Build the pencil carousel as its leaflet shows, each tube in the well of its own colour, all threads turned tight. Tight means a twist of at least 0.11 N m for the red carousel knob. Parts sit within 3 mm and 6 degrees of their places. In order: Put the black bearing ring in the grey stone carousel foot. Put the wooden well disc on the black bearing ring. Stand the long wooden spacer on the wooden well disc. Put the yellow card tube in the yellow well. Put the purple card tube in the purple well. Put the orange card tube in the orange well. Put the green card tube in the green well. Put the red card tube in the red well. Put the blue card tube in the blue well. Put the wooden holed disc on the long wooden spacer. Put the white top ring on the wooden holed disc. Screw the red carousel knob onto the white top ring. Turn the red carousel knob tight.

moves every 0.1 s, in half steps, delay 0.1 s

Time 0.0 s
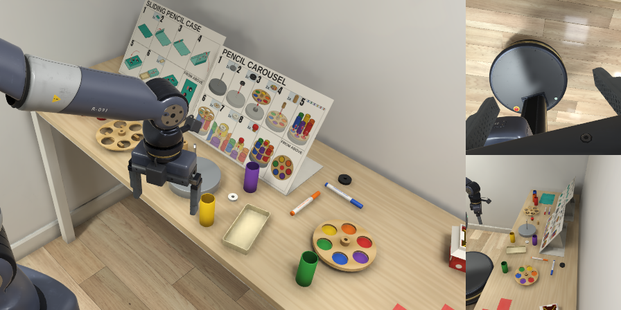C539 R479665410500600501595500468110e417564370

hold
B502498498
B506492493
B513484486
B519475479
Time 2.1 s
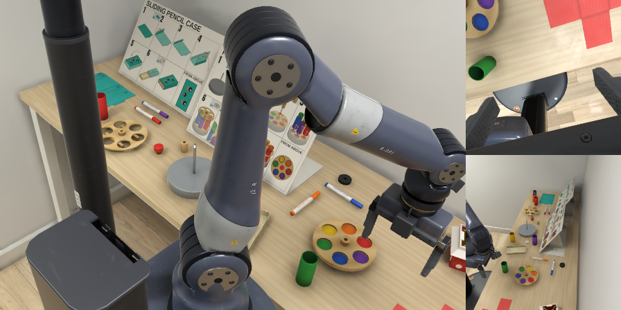C539 R588665384500600501572500431110e514564375

R496498500
hold
hold
hold
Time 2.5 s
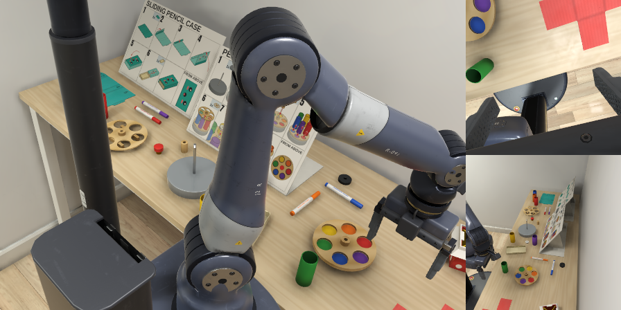C539 R589665384501600501572500431110e516564374

R501506516500504500500
R504514538498510502500
R507526566496516504500
R508534586496522506500
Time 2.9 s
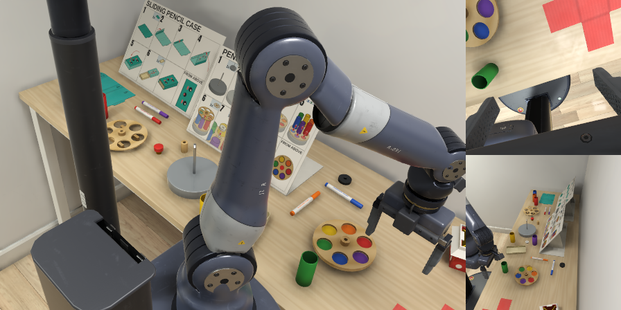C539 R590667389500600499568500427110e518564375

R510536597496528506500
R510538599496532508500
R510538599496534508500
R508538596496536508500
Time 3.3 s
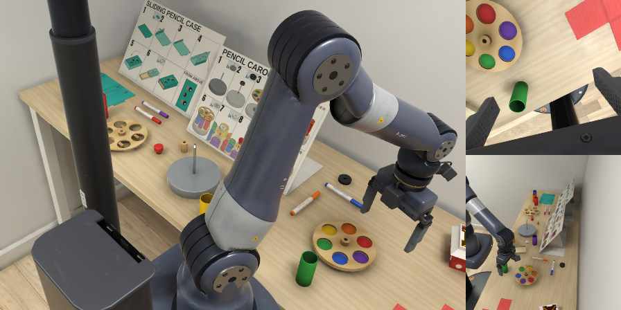C539 R592676413493600496548500412110e534569386

R508536594496536510500
R508534592498536510500
R506532588500536510500
R506532588500536510500
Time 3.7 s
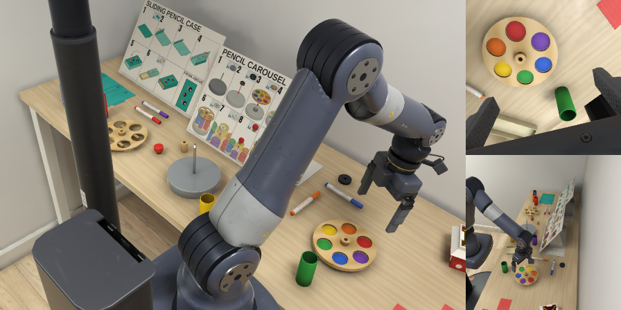C539 R594683431485599496526500403110e543574396

R506532588500536510500
R506532588500536510460
R508532588502536510460
R508534588502536510460
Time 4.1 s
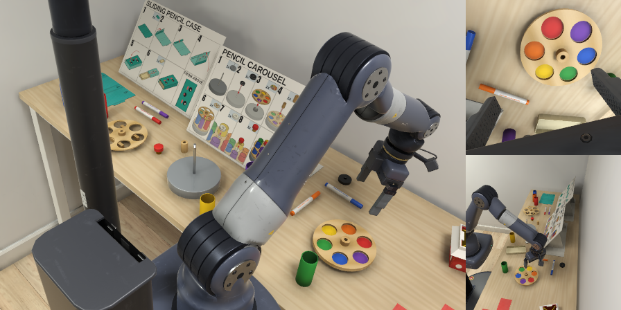C539 R595690451476597500499499400102e552584408

R506536590502536508464
R506534592504536508500
R508536598506536510500
R510540599506536510500
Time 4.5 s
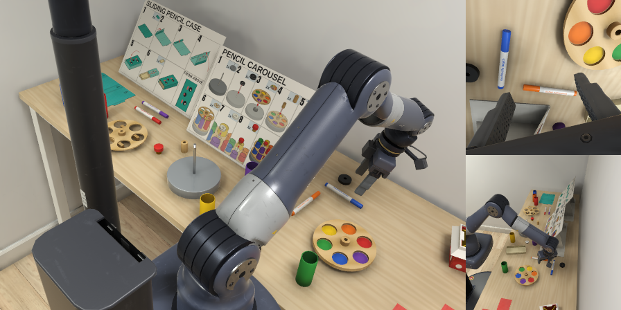C539 R597698471470595508472499404066e558596418

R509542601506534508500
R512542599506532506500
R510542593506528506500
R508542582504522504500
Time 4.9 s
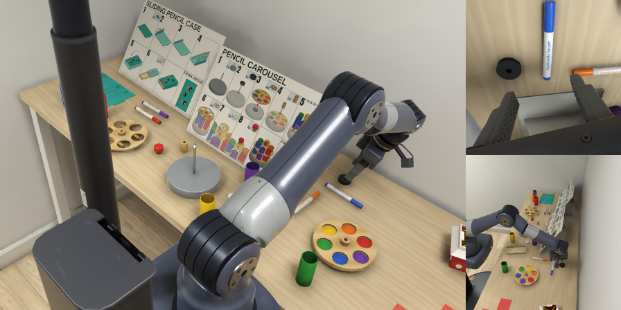C539 R599708493467593519449499414062e563612429

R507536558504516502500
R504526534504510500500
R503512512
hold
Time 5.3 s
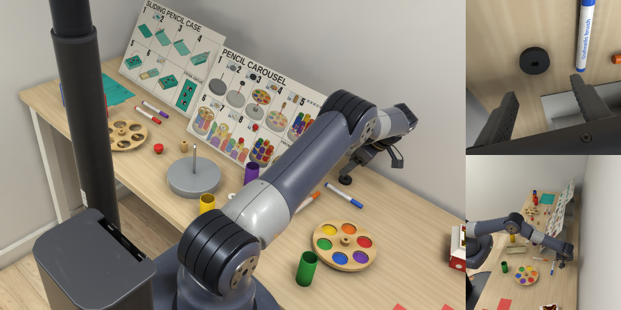C539 R600715504467591524441500419062e565625435

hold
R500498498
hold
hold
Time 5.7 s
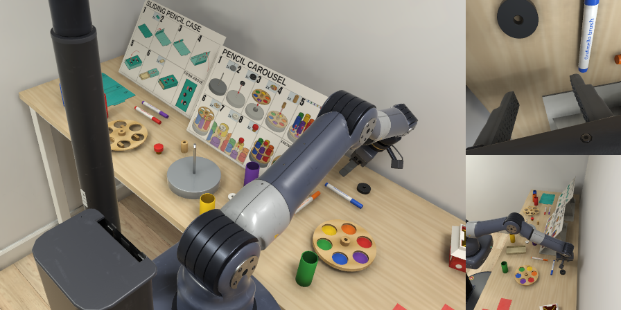C539 R600715504468591524441500419062e565625435

hold
R513498489500502500500
R527498477500506500500
R544498466500510502500
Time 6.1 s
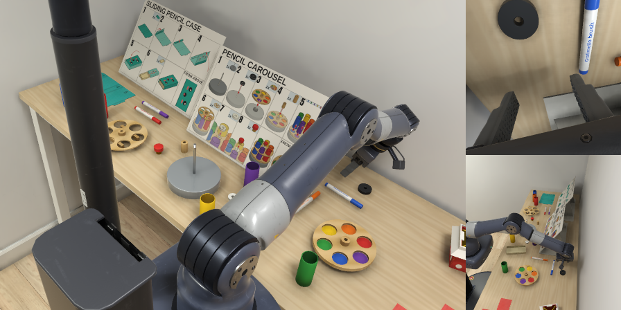C539 R602715503468592524440500420062e566626435

R554498460500514502500
R548498464500512500500
R531498475
R515498489
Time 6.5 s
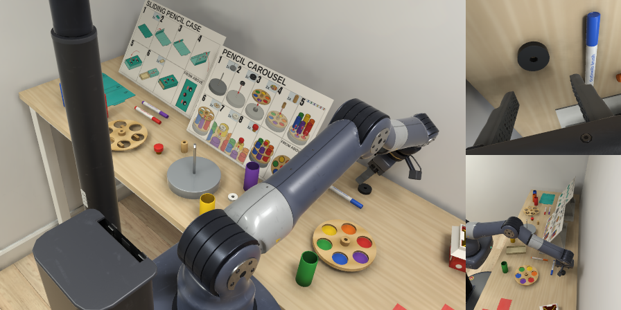C539 R612715496469591527433500425062e571627430

hold
hold
R498498498
R498500498
R500510498500502500500
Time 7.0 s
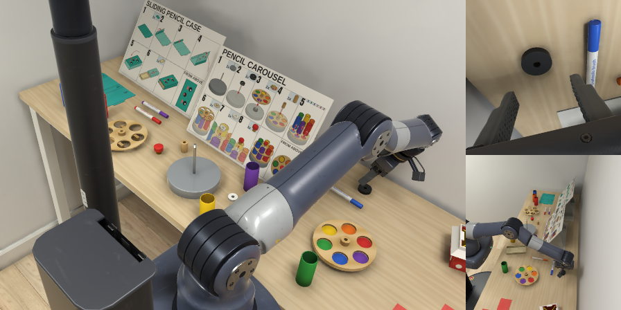C539 R613715495469591527434500425062e571627429

R500524500
R502536500
R502542500
R502536498
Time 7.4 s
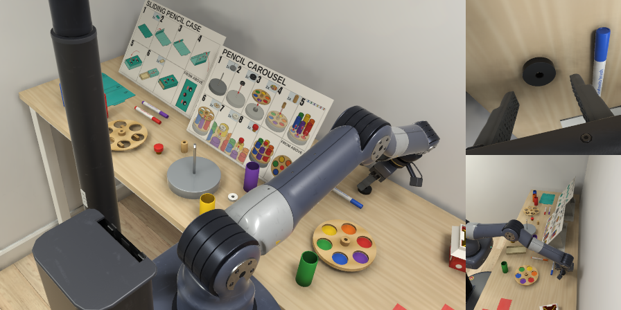C539 R614721495469591527433499426062e572631430

R500526498
R498512498
hold
hold
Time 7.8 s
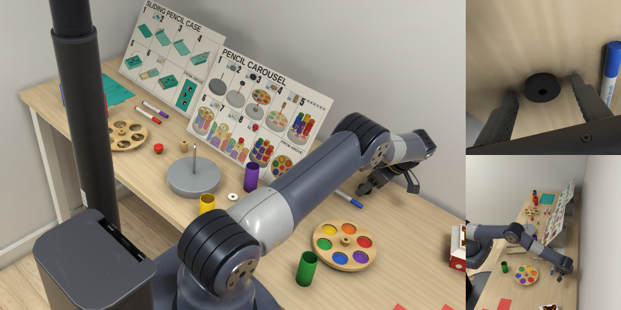C539 R614726495469591527433499426062e573635431

R500498500502500500471
hold
R500498498
hold
hold
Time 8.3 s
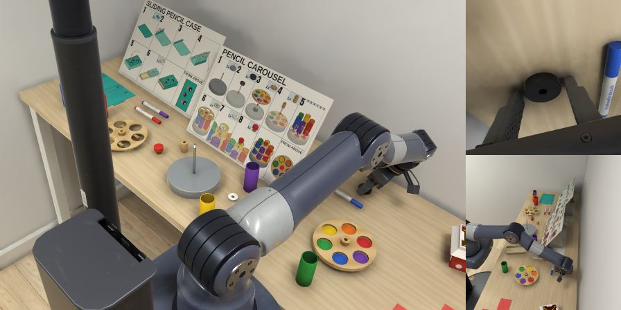C539 R614726495469591528433500426040e573635430

hold
hold
R500498498500500498493
hold
R498498498500500500500
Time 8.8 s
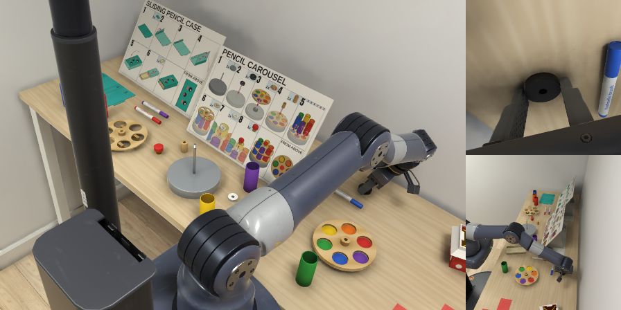C539 R614726495470591528433500426038e573635430

hold
hold
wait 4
R498496498
hold
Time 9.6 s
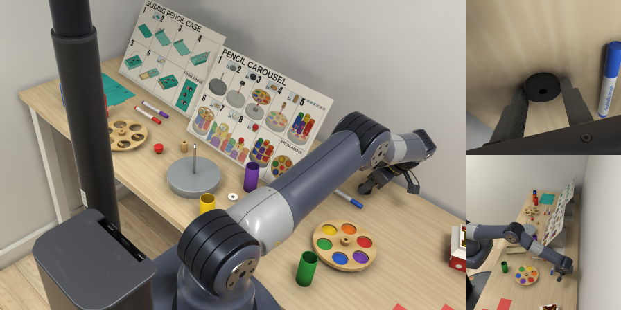C539 R614726495470591528433500426038e573635430

hold
hold
R498478498500498500500
R496454496500496500500
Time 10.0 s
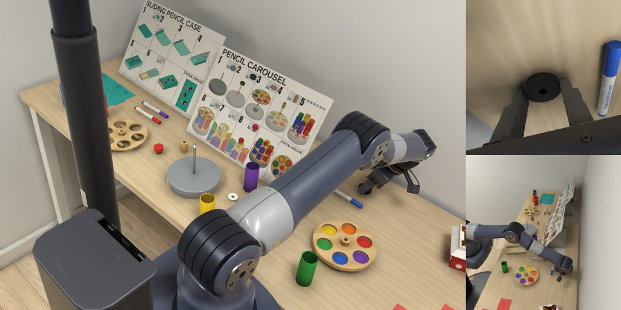C539 R614726495470591527433500426038e573634430

R486424491500490500500
R473406485500482500500
R453402476500474500500
R437412469500468502500
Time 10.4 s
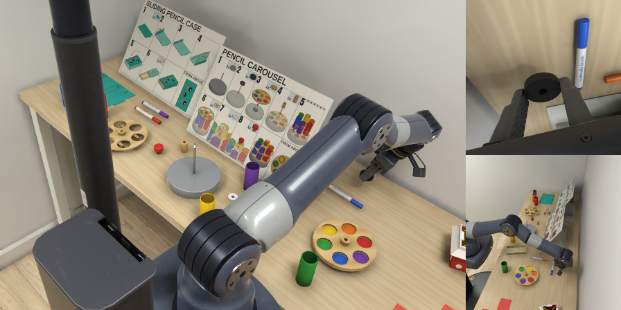C539 R610709493468591525441501419038e570623429

R426428465500464502500
R422442464498460500500
R419454466498460500500
R421464470500460502500
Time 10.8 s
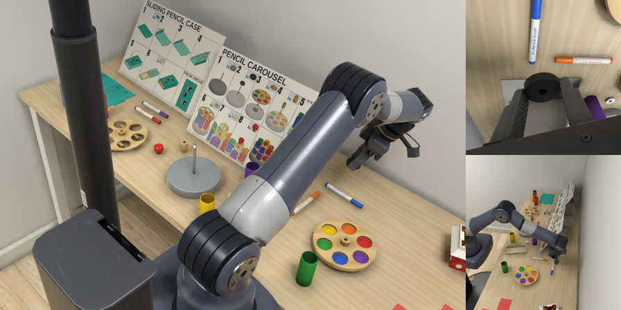C539 R594694486463592514465500406038e561605425

R425470473500460502500
R427476477500460502500
R427480479500460500500
R429482481500460500500
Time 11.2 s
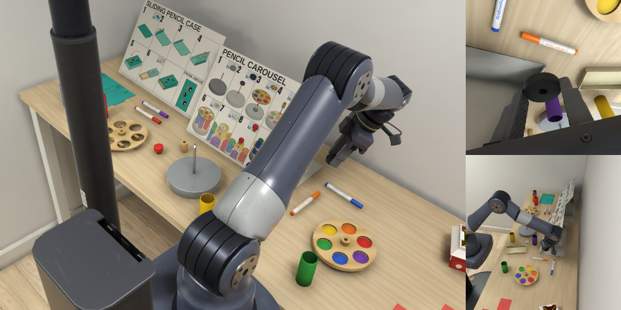C539 R576688480459591501498500400038e550593424

R431484483500462500500
R435488487498462502500
R434490489500460502500
R436492491500462500500
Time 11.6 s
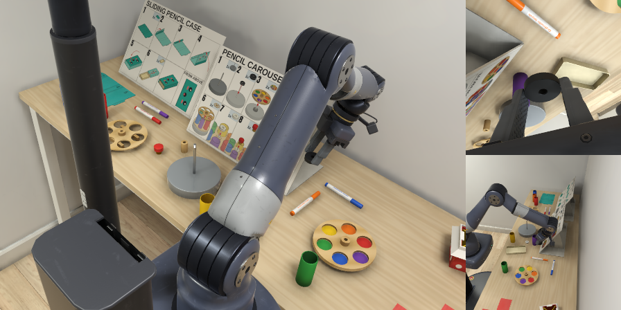C539 R563686478460591490524500403038e543589424

R436492493500462500500
R436494495500460500500
R436496497500460500500
R436494501500462500500
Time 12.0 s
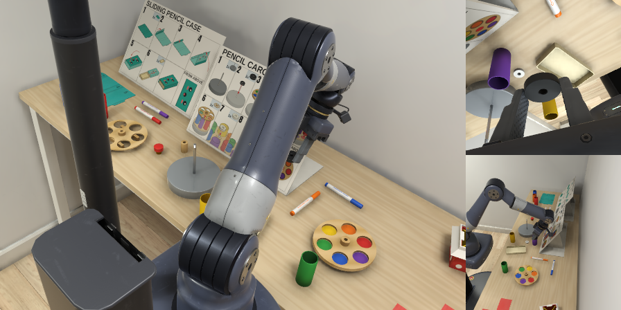C539 R549685477465591479551500414038e535586426

R436494503500462502500
R438496505500462502500
R438498509500462500500
R437496511500462500500
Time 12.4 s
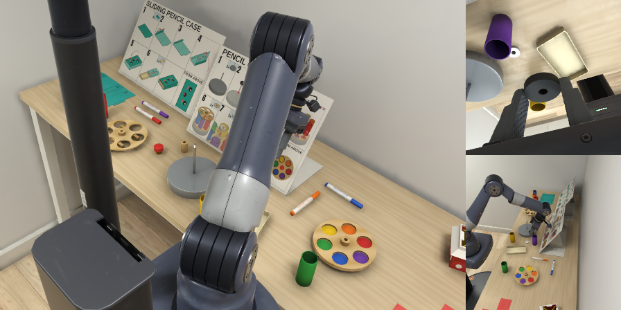C539 R535684478472591470574500433038e527585428

R437496513500462500500
R437496517500462502500
R435498521500462502500
R433498523500462500500
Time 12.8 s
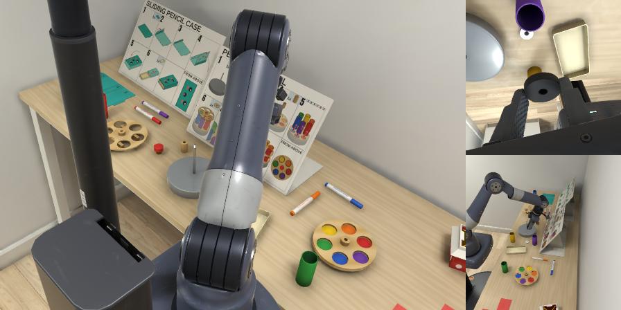C539 R521683482482591463590500457038e518586432

R431498529502460500500
R428500533502460500500
R424502539500462500500
R424502545500464500500
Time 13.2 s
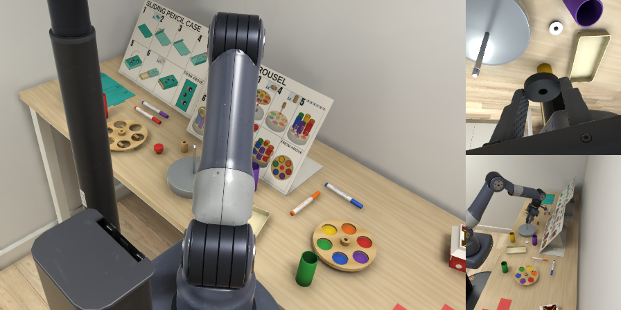C539 R505684489494591460599500486038e508589437

R424506547500466502500
R430510545500470502500
R453514532500480500500
R475518517502490500500
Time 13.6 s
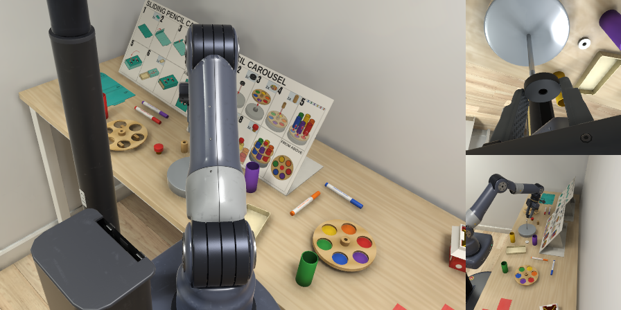C539 R489686499504591459600500510038e497598445

R492512506502496500500
hold
hold
hold
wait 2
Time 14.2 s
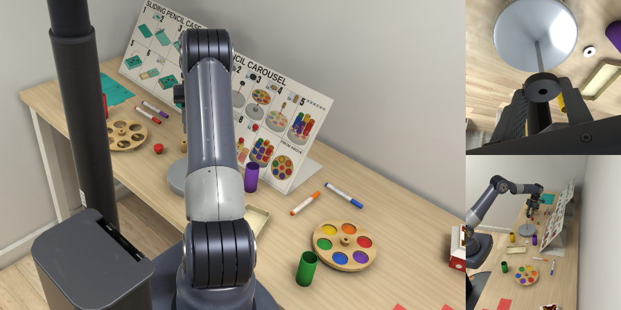C539 R487688501505591460599500513038e495601447

R502498496
hold
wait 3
R502500492
R503502488
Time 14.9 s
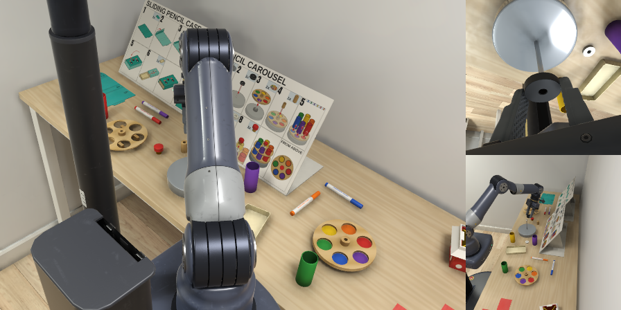C539 R488688501505591460599500513038e495601447

R501502488
R501502488
R501502488
R503502488
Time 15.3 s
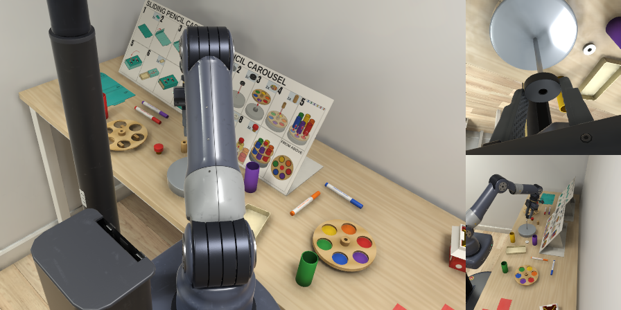C539 R488689498505591460599500513038e495600446

R503502488
R501504488
R500504490500498500500
R500504494
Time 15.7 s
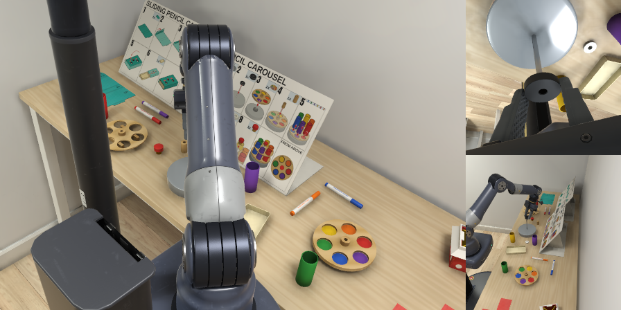C539 R488690496505591460599500513038e495598445

R500506496
R500510496
R502510498
R502506498
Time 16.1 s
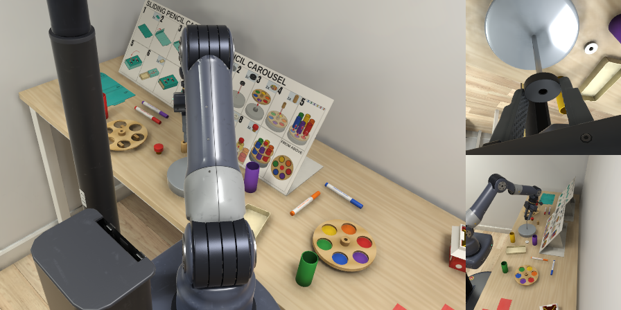C539 R488692496506591459599500514038e495599445

hold
R500500498
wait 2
R500518498
R500536498
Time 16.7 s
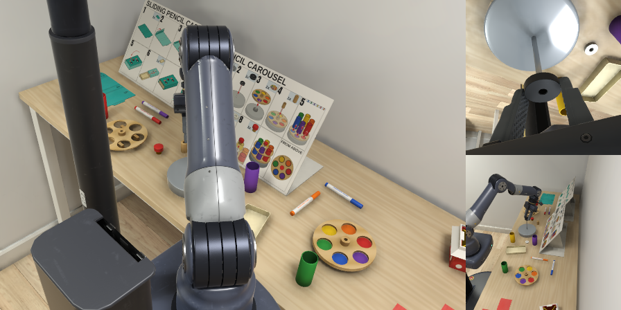C539 R488692496506591459599500514038e495599445

R500560496
R502570494500500500500
R504576496
R502576494
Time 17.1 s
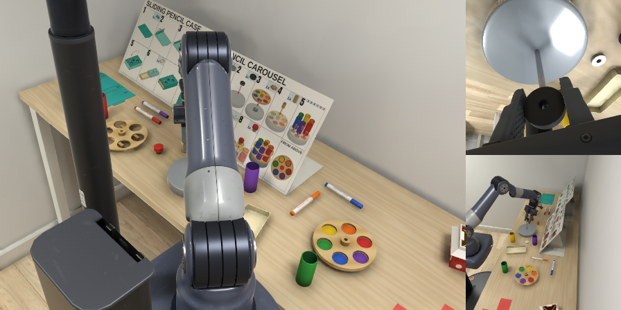C539 R488703496505591460599500513039e494603448

R502560496
R500546496
R500530496
R500518496
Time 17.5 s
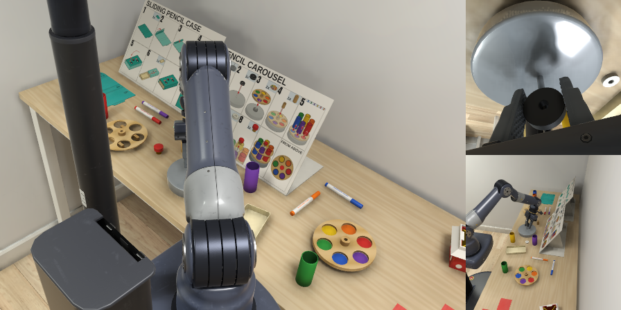C539 R488716496505591459599500513039e494610452

R500508496
hold
hold
hold
R502500496500500500510
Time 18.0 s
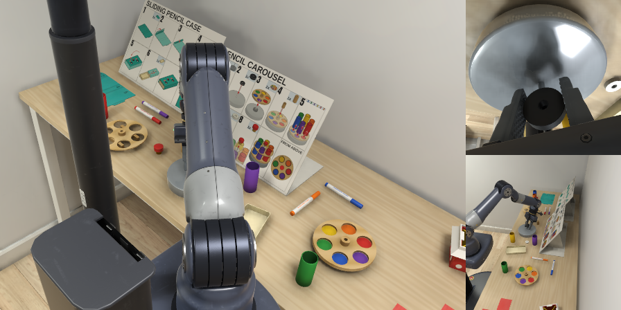C539 R488717496505591460599500513039e494611453

R502500496500500500509
R500498498
hold
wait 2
R500496498494500500500
